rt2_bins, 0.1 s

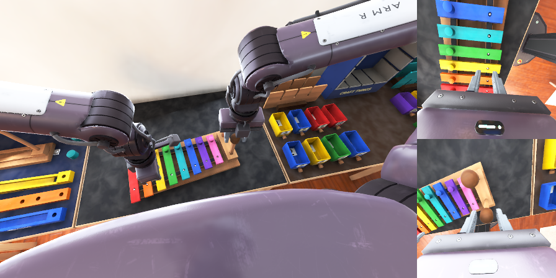R 359 -145 919, 0 0 -100, -13 -99 0, 44. L 315 118 862, 0 0 -100, -99 -14 0, 26. Base. Camera 120 -13 1368, 49 -9 -87, -19 -98 0

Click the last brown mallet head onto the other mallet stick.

0 128 128 134 128 128 128 152 128 128 132 128 128 128 196 128 128 128
